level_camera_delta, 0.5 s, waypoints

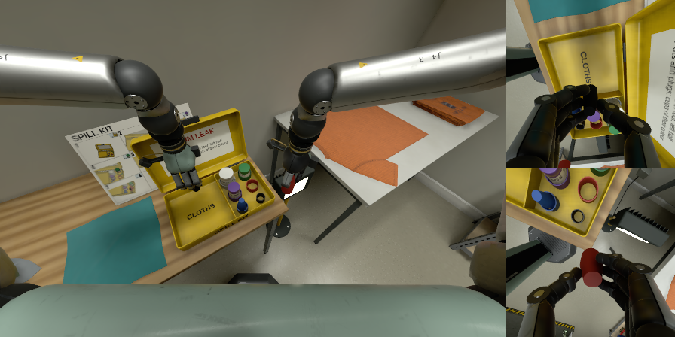R 122 464 315, 0 100 0, 51 0 86, 28, tips 0 -22 145, 23 17 146, 0 25 147, -23 16 146. L -196 447 303, 0 100 -1, -26 1 97, 17, tips 0 17 144, 23 -11 145, 0 -18 147, -23 -11 145. Base. Head 0 52. Camera 649, 0 79 61, 100 0 0

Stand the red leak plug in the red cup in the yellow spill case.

R381546577501500501486t500507498i500501500m500488497r500500500 L499500500500500500486t500495498i500500500m500510496r500500500 B500500500
